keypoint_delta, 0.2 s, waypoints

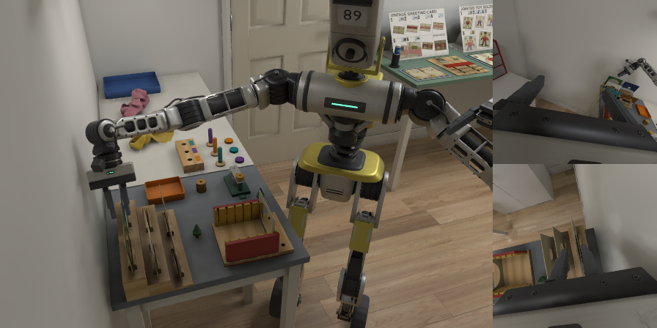R -321 688 815, 19 88 -44, -95 5 -31, 25. L 463 420 715, -83 23 -51, -52 -1 85, 110. Base. Camera 919, 0 55 83, 100 0 0

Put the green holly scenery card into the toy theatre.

R499505498498502502498502502 L500500500 B500500500
